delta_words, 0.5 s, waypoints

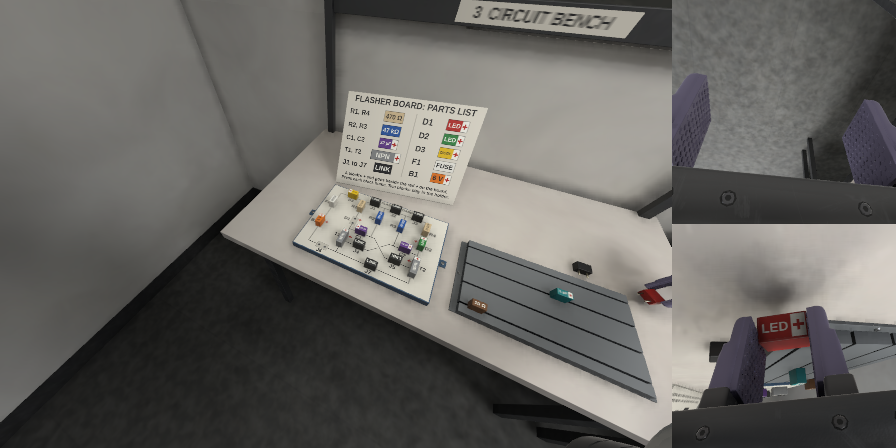R 787 530 200, -49 87 -3, 6 0 -100, 32. L -564 287 66, 0 100 0, 43 0 90, 94. Base. Head -25 52. Camera 551, 0 79 62, 100 0 0

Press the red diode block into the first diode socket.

R left 37 up 59 away 4 tipnear 2 cw 18 tipright 14 close 32 L up 1 cw 1 B500500500
